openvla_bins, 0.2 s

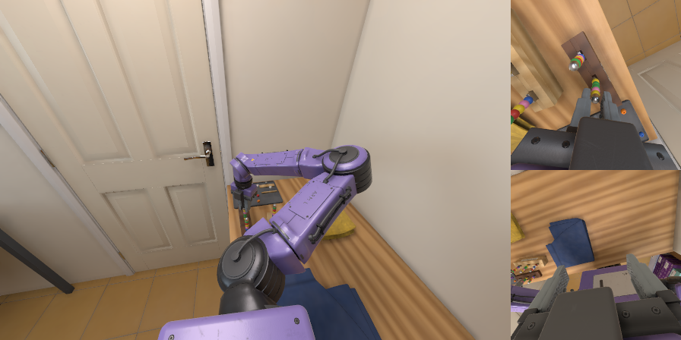R 299 123 66, 0 84 55, 10 54 -83, 94. L -45 158 720, 0 84 55, -87 -27 42, 19. Base. Head 84 33. Camera 636, 0 -84 -55

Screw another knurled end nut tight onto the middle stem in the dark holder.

128 128 128 128 128 128 255 128 128 128 128 57 81 52 128 128 128 128 128
